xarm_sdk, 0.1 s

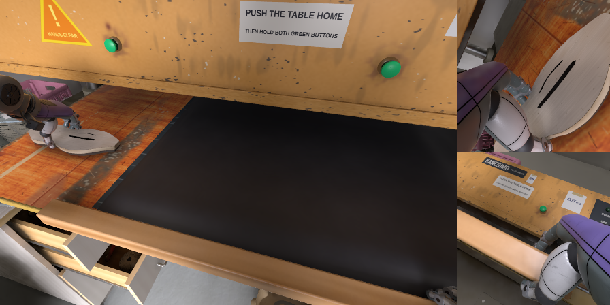R 364 -252 -9, 79 37 -48, 46 17 87, 29, tips 16 29 122, 21 73 126, 4 73 126, -12 72 121. L 542 607 30, 1 37 -93, -100 3 0, 64, tips 16 -13 125, 20 -97 127, 5 -89 126, -13 -89 121. Camera 179 23 391, 74 21 -63, 27 -96 0
right.set_servo_cartesian([364.4, -251.7, -8.9, 119.0, -2.1, 113.7])
right.set_gripper_position(259)
right.move_thumb(15.8, 29.0, 122.1)
right.move_index(20.8, 73.5, 126.1)
right.move_middle(3.7, 73.1, 125.9)
right.move_ring(-12.4, 72.1, 121.3)
left.set_servo_cartesian([541.6, 606.8, 30.3, 179.9, 21.6, -92.0])
left.set_gripper_position(571)
left.move_thumb(16.1, -13.5, 124.5)
left.move_index(19.7, -96.8, 126.5)
left.move_middle(4.7, -89.1, 125.7)
left.move_ring(-12.7, -88.5, 121.1)

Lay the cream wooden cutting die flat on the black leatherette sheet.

right.set_servo_cartesian([363.6, -251.6, -9.3, 120.0, -2.2, 113.8])
right.set_gripper_position(126)
right.move_thumb(18.2, 52.5, 113.9)
right.move_index(20.7, 48.8, 119.0)
right.move_middle(4.3, 59.4, 121.8)
right.move_ring(-12.4, 69.3, 121.0)
left.set_servo_cartesian([541.6, 606.8, 57.3, 180.1, 21.6, -91.9])
left.set_gripper_position(436)
left.move_thumb(17.1, -44.5, 117.2)
left.move_index(20.5, -84.3, 128.8)
left.move_middle(3.6, -74.9, 123.6)
left.move_ring(-12.6, -89.6, 121.3)
